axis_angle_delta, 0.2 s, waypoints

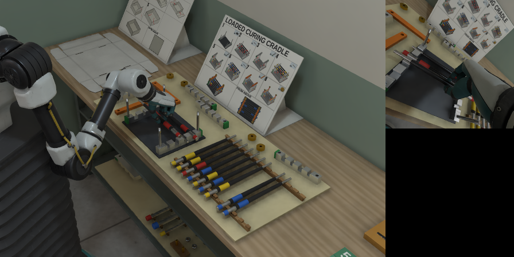R 436 -308 79, 0 0 -100, 90 -43 0, 3, tips 15 34 124, 16 58 125, 7 45 63, -10 42 56, -22 42 51. Base. Camera -809 -1145 1138, 70 40 -59, 50 -87 0

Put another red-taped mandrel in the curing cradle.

position: 0.0 0.1 -2.8; rotation: -0.09 -0.99 -0.07 0.2; gripper: 0.0; thumb: 0.1 1.1 -0.4; index: 0.2 -1.1 -0.4; middle: 0.0 0.0 0.0; ring: 0.0 0.0 0.0; little: 0.1 0.0 0.0
base: 0.0 0.0 0.0
